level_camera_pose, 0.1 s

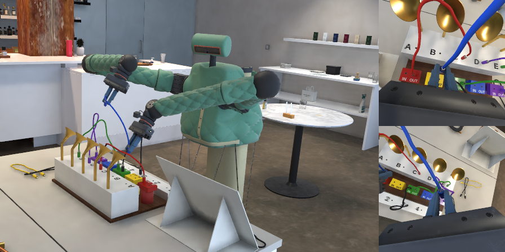R -362 384 1890, -41 83 -38, -91 -34 24, 12. L -226 550 1709, -47 79 -40, -67 -1 74, 12. Base. Camera 780, 2 25 97, 100 -6 0
R409596722459583462409466524012 L444638677453579460433499574012 B500500500

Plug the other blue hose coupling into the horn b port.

R411601717459583462409467526000 L439644671454578458432499573000
